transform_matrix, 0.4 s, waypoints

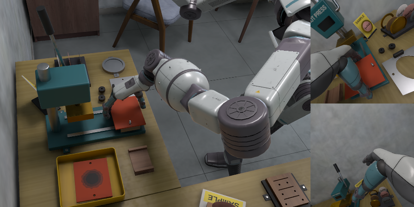R 716 -92 431, 22 89 -41, 96 -12 25, 119, tips 21 -14 152, 30 130 154, 6 130 155. L 641 237 59, -1 1 -100, -96 -30 1, 119, tips 21 14 151, 30 -129 154, 6 -131 154. Camera 621 1085 1017, -7 -68 -73, -100 1 9
right matrix: -0.171 0.960 0.220 0.716 0.444 -0.124 0.887 -0.092 0.880 0.249 -0.405 0.431; gripper: 0.119; thumb: 0.021 -0.014 0.152; index: 0.030 0.130 0.154; middle: 0.006 0.130 0.155
left matrix: 0.296 -0.955 -0.010 0.641 -0.955 -0.296 0.009 0.237 -0.012 0.007 -1.000 0.059; gripper: 0.119; thumb: 0.021 0.014 0.151; index: 0.030 -0.129 0.154; middle: 0.006 -0.131 0.154

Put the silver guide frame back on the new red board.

right matrix: -0.171 0.960 0.220 0.716 0.444 -0.124 0.887 -0.092 0.879 0.249 -0.405 0.431
left matrix: 0.291 -0.957 -0.010 0.639 -0.957 -0.291 0.008 0.211 -0.011 0.007 -1.000 0.091; thumb: 0.021 0.019 0.149; index: 0.030 -0.135 0.151; middle: 0.006 -0.135 0.152
